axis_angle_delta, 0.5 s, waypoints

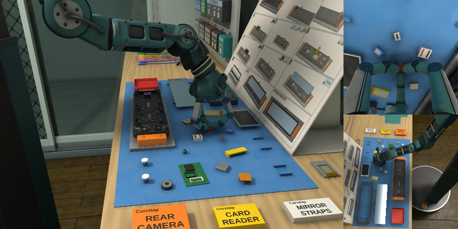R 387 269 5, 0 0 -100, -97 -24 0, 9, tips 0 -13 137, 11 7 137, -11 6 137. Base. Camera 594 -423 370, -37 83 -41, 92 40 -2

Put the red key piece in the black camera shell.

position: 0.0 0.0 1.1; gripper: 0.0; thumb: 0.0 0.2 -0.2; index: -0.3 -0.2 -0.2; middle: 0.3 -0.2 -0.3
base: 0.0 0.0 0.0
